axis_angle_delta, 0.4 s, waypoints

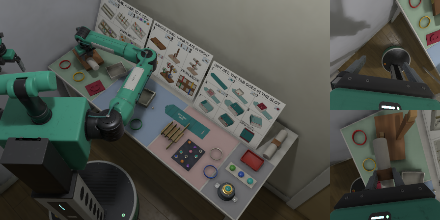R 646 -12 143, 18 15 -97, 64 -77 0, 41. L 419 300 297, 0 0 -100, 0 -100 0, 110. Base. Camera -542 -501 1456, 53 2 -85, 2 -100 -1

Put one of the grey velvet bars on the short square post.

right position: 8.3 5.9 0.5; rotation: -0.03 -0.17 -0.98 2.7; gripper: 3.1
left position: 0.0 0.0 0.0; rotation: -0.42 -0.90 0.08 0.1
base: 0.0 0.0 0.0
